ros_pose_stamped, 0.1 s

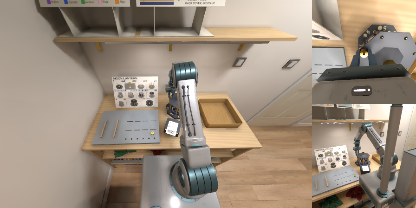R 671 8 153, -1 0 -100, 13 -99 0, 22. Base. Head -1 49. Camera 3 149 811, 66 -1 -75, -1 -100 0
pose: {position: {x: 0.6709, y: 0.0082, z: 0.1535}, orientation: {x: -0.998, y: -0.063, z: 0.003, w: 0.002}}
gripper: {position: 0.0224}
base: {forward: 0.0000, left: 0.0000, turn_left: 0.000}
head: {pan: -0.010, tilt: 0.850}

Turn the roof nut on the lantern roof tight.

pose: {position: {x: 0.6710, y: 0.0102, z: 0.1573}, orientation: {x: -0.981, y: 0.193, z: 0.003, w: 0.002}}
gripper: {position: 0.0163}
head: {pan: -0.010, tilt: 0.849}
